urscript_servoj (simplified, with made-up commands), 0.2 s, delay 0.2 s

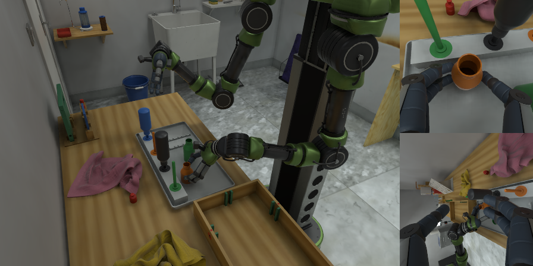R joints 28 12 121 104 -90 119, 520 -198 309, 44 76 -48, 2 -54 -84, 56, tips 0 -37 145, 12 36 147, -12 36 147. L joints -17 -13 121 42 -67 73, 493 26 45, 68 -18 -71, -25 -97 0, 41, tips 0 30 145, 12 -28 146, -12 -28 146. Torso joints 569. Base. Camera 790 755 786, -35 -74 -58, -90 43 0
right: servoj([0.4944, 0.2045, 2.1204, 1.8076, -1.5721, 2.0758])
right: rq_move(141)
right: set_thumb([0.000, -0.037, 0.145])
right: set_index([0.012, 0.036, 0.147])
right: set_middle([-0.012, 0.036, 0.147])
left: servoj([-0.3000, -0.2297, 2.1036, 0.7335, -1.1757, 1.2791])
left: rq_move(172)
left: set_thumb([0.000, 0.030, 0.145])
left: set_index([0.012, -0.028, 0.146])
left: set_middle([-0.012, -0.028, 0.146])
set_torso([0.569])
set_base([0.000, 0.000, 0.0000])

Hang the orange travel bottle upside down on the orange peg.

right: servoj([0.4946, 0.2041, 2.1215, 1.8078, -1.5721, 2.0761])
left: servoj([-0.3302, -0.2601, 2.2387, 0.6724, -1.2179, 1.1595])
left: rq_move(202)
left: set_thumb([0.000, 0.020, 0.143])
left: set_index([0.012, -0.021, 0.145])
left: set_middle([-0.012, -0.020, 0.145])
set_base([0.000, 0.000, 0.0004])
